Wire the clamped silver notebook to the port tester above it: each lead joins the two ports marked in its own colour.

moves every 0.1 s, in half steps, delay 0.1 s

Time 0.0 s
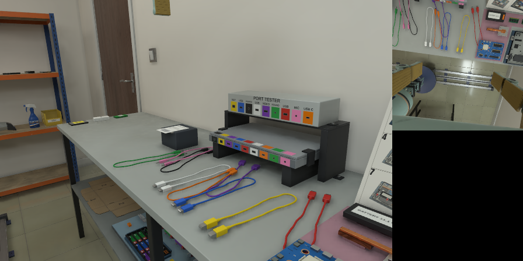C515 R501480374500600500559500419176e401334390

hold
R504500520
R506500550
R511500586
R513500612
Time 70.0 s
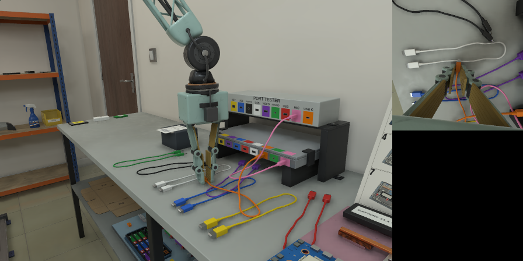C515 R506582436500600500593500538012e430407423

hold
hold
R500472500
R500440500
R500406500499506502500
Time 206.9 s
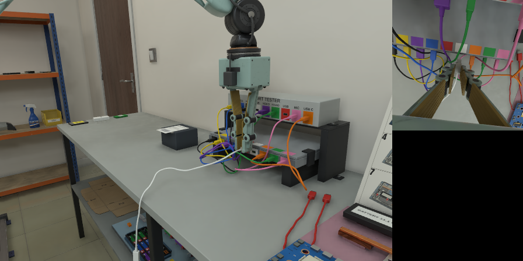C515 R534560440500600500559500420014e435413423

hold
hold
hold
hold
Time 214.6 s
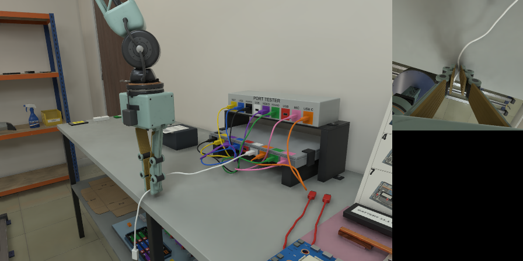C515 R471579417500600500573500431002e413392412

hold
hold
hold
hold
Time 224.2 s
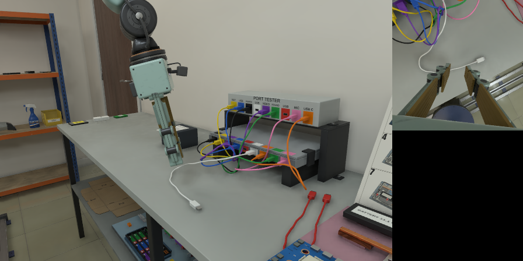C515 R488560419516599498481501402041e400384413

R521504462512576513500
R523504458510576512500
R524504456507576513500
R529506452506574514500
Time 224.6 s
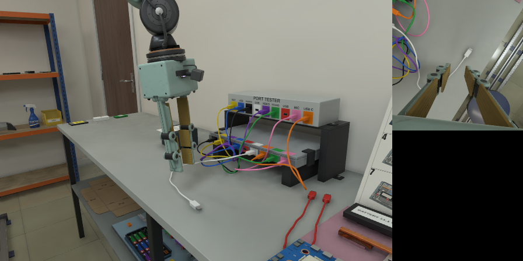C515 R492561411506600499434504425041e408389408

R527506455504558511500
R522504460501536507500
R514502476499518502500
hold
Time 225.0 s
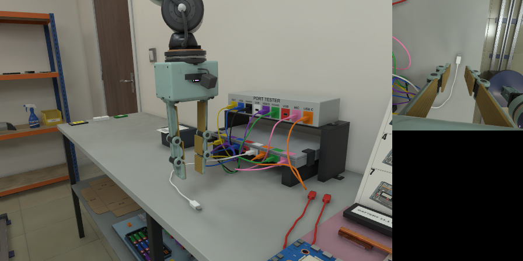C515 R497562403499600501414500449041e415393403

hold
hold
R500500500498500499460
R500498500500500500460
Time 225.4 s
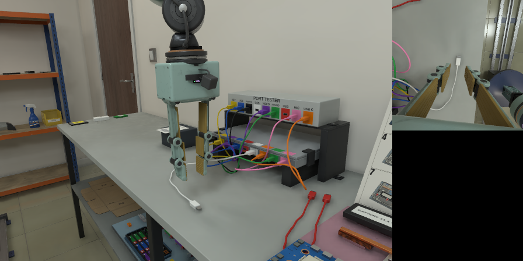C515 R497562403500600500414500449041e415393403

R500500500500498500460
R500500500500500500460
hold
hold
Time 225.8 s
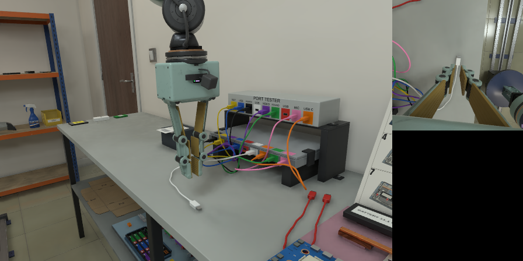C515 R497562403500600500414500449000e414393403

hold
R503516495500498500500
R509538487
R509556487
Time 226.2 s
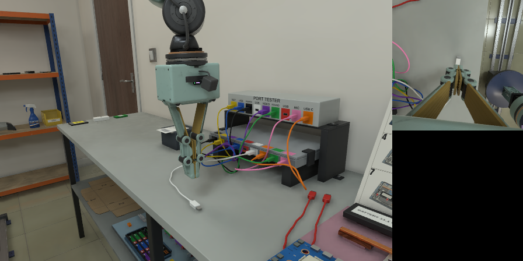C515 R499567401500600500414500448000e417395402

R504560493
R498552504
R492538512498500499524
R492520512
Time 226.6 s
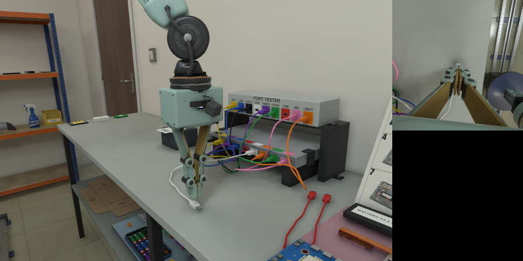C515 R498577402499600500414500448000e424400403

hold
R499500502
hold
hold
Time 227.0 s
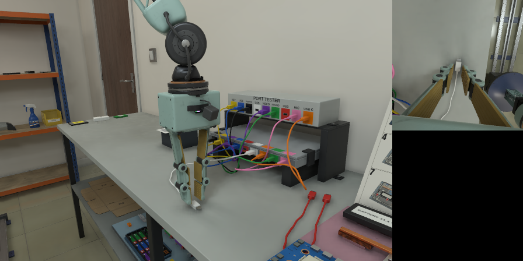C515 R497578403500600500414500449024e424400403

R500508500
R500516500
R500520500
R500516500
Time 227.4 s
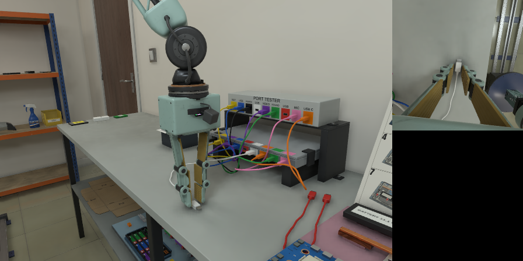C515 R497581403500600500414500448024e426402403

R500510500
hold
hold
hold
R500502500500500500476
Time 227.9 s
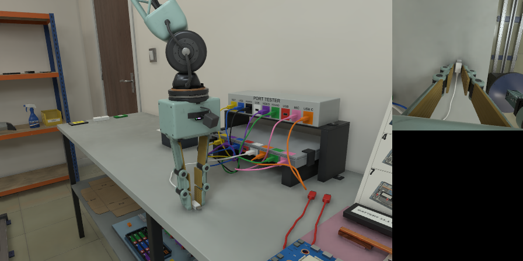C515 R497581403500600500414500448024e427402403

hold
hold
hold
hold
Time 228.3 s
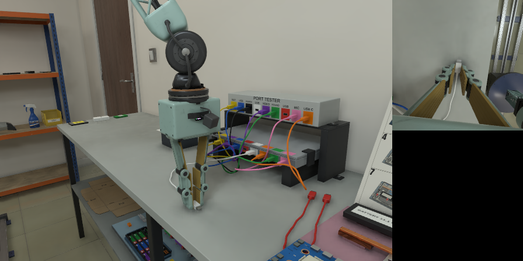C515 R497582403500600500414500448014e427403403

hold
R504472493
R509438487500498500500
R509402491502482501500
R509386504500464500500
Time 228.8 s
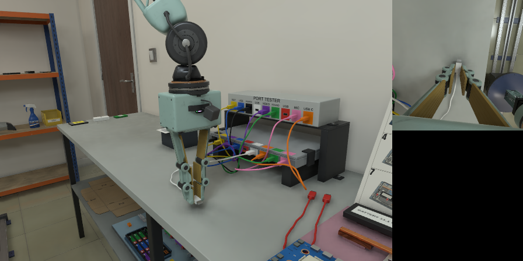C515 R499572401501600500416501446014e420397402

R515376523499452502500
R528378543499444502500
R539392562498438504500
R546402574499434502500
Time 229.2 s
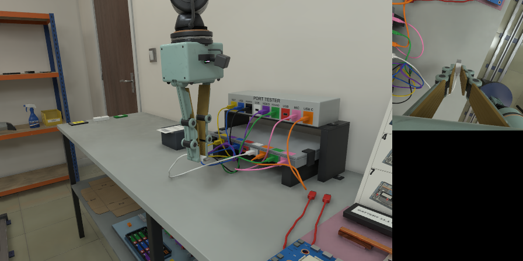C515 R503546408501600500442500419014e409389407

R556428590502430501500
R564452604502430501500
R569480613502430501500
R572496616503430499500
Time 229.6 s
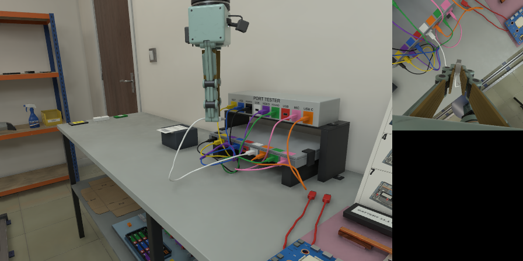C515 R515531428499600499490499401014e414393417

R574502615504432497500
R573502614504436497500
R571504614504442497500
R565510606504448497500
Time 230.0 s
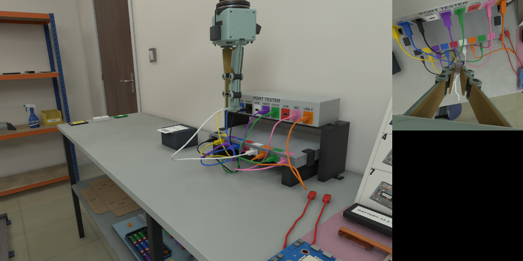C515 R531531453498600498539499408014e427405430

R548524578504464497500
R531536549504480496500
R522534527504490496500
R518522518
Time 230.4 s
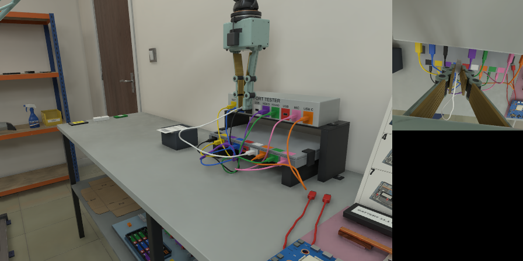C515 R540536468499600499559500419014e434414437

R511512510
hold
hold
hold
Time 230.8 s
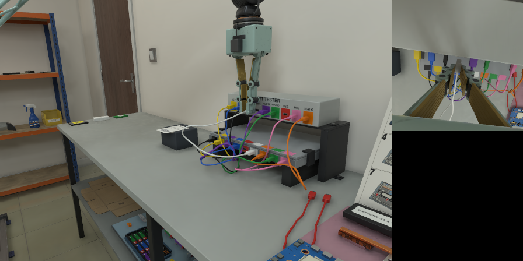C515 R542538469500600500560500420014e435416438

hold
R507500504
R513498506
R513500506
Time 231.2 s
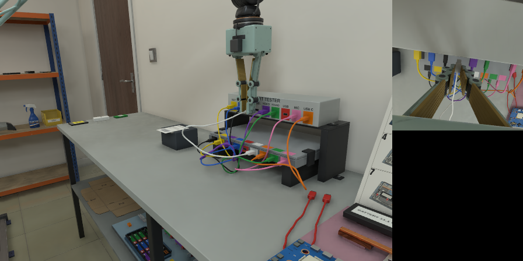C515 R543538470500600500560500420014e436417438

R510500507
R510500507
R508498506
R508500506
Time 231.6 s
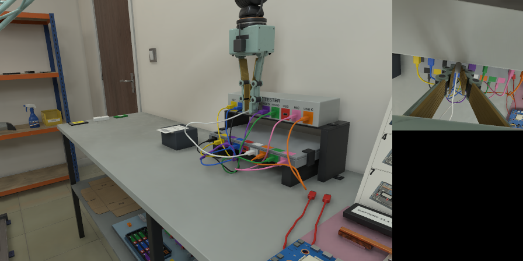C515 R545538471500600500560500420014e438419439

R510500507
R512500508
R515500510
R517500511
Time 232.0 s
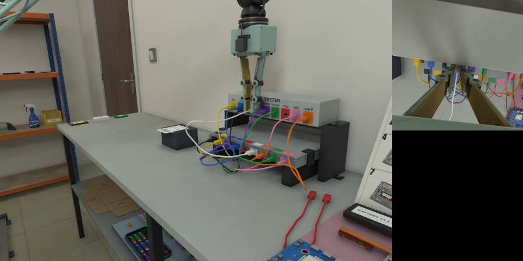C515 R546538472498600499560500420014e439421440

R519500512
R515500510
R512500508
R504500502
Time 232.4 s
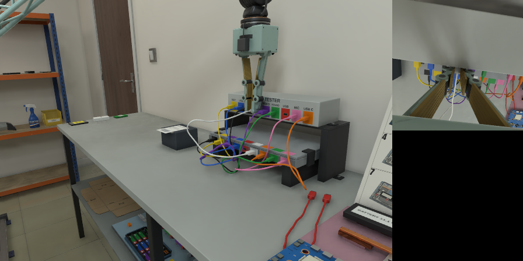C515 R547538472498600499560500420014e440422440

R497500496
R496500496
hold
hold
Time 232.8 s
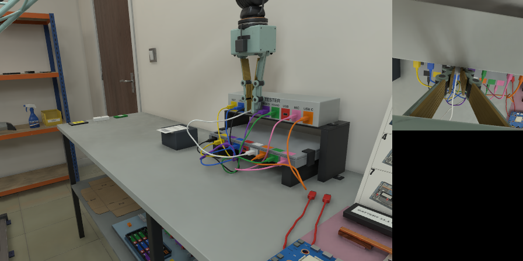C515 R547538472501600500560500420014e438419439

R496500498499500502510
R496500498500500500507
hold
hold
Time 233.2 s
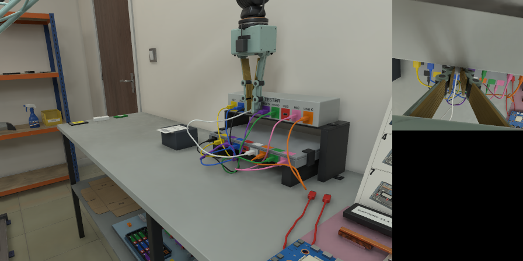C515 R547538472501600500559500420018e438419439

hold
hold
R496486498
R490462493
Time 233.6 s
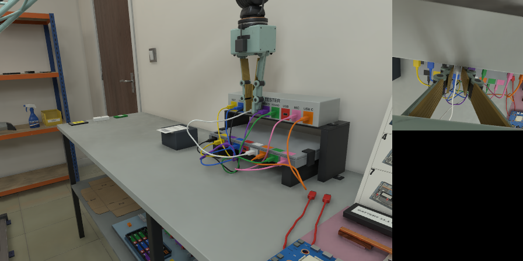C515 R546537472500600500559500420022e437419439

R493454470500498500500
R504470433500494500500
R527492406501490503478
R547500396501484503500
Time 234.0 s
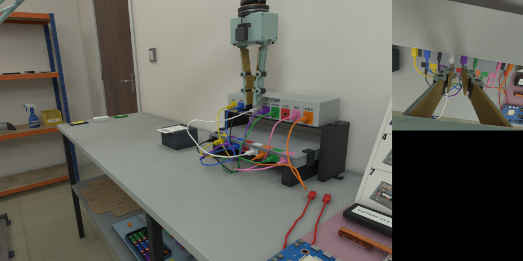C515 R548530459501600500563500422022e436416432

R561504396499480502500
R563504397500478500500
R564504398498478499500
R565504396496478498500
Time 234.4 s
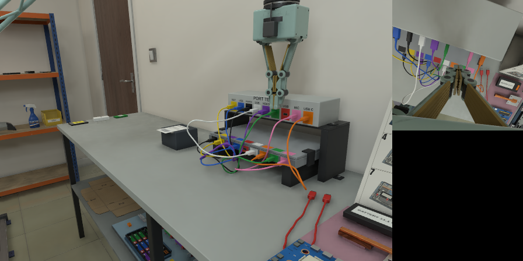C515 R561531436499600501575502434000e447425420

R563506402497480496500
R554504411499484497500
R544502430499490497500
R533504452496494498500
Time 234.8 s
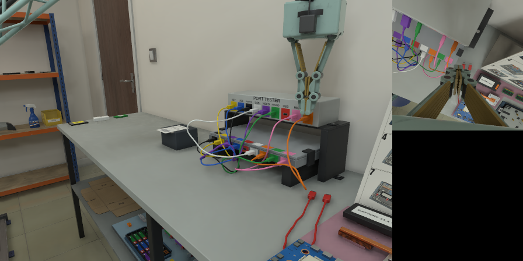C515 R574531416499600501583502444000e456437410

R519500471
hold
hold
hold
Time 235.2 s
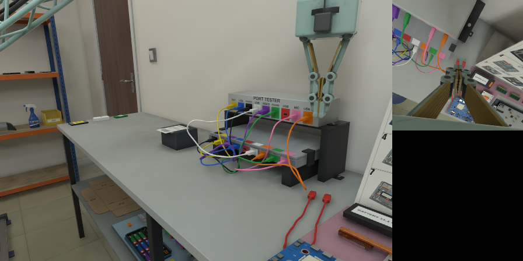C515 R575531414499600500583500444000e458440409

hold
R486516479
R473538460
R475568461
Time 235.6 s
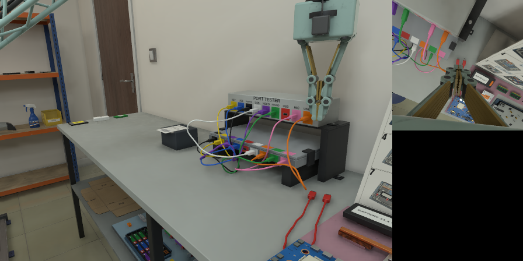C515 R572537408500600500583500444000e456436407

R486592479
R494610490500500500500
R497608496
R500606500
